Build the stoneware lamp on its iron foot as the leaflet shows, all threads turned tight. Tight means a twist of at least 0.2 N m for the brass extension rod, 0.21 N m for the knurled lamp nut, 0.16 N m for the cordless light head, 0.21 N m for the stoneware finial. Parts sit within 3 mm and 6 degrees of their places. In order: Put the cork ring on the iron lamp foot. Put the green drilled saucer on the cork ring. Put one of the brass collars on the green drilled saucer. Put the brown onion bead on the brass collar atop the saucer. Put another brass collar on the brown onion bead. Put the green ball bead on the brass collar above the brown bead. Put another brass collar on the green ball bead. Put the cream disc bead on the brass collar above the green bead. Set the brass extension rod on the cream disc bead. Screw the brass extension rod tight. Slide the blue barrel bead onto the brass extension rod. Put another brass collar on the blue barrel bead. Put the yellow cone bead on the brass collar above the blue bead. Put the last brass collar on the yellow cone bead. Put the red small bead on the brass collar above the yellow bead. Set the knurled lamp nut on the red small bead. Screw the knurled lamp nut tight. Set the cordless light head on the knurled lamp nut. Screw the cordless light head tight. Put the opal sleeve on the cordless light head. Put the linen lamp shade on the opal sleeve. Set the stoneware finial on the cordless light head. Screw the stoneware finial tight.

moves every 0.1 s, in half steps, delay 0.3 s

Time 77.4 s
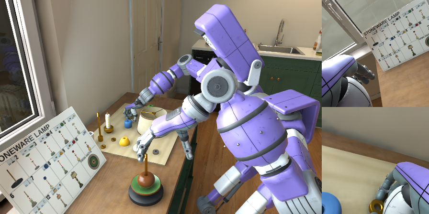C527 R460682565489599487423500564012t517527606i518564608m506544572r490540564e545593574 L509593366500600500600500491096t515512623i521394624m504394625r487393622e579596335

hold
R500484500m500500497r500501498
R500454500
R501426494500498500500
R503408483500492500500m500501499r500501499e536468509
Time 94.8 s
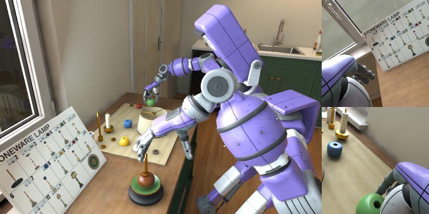C527 R492659594504598480402500481034t515513624i515580626m506544564r490541557e574591578 L509593366500600500600500491096t515512623i521394624m504394625r487393622e578597335

R494464403498484499500
R494474396500482500500
R493480393500482500500
R495482394498484499500
R494482391497482501500
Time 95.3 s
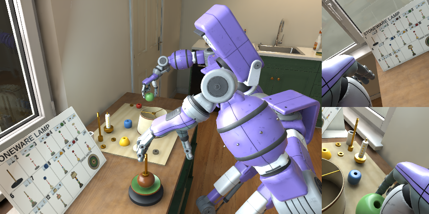C527 R491643571507598481405500469034t515513624i515580626m506545563r490542556e580581577 L509593366500600500600500491096t515512623i521394624m504394625r487393622e578597335

R493484393497482501500
R492484395498484499500
R494482396500482500500
R495482394499482502500
R494482391497482501500
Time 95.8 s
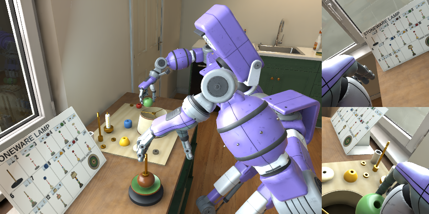C527 R489638542510598482411501454034t515513624i515580626m506545563r490542556e577577576 L509593366500600500600500491096t515512623i521394624m504394625r487393622e578597335

R494482391498482499500
R494484396500484500500
R493484393500484500500
R493482393498482499500
R495482394497482501500
